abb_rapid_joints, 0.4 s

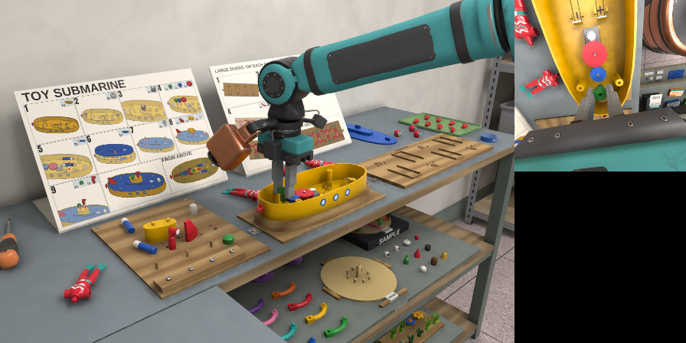R joints 1 4 105 0 71 -78, 680 -12 65, 0 0 -100, -97 24 0, 21. Base. Camera 255 755 460, 50 -78 -38, -84 -54 -1
MoveAbsJ [1.2,3.6,105.1,0.2,71.2,-77.6], vmax, fine, tool0;
g_MoveTo 21.3;
Set_base [0.0,0.0,0.0];

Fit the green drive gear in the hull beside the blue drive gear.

MoveAbsJ [1.2,4.0,106.4,0.2,69.4,-77.7], vmax, fine, tool0;
g_MoveTo 0.0;
Set_base [-0.1,0.1,0.0];
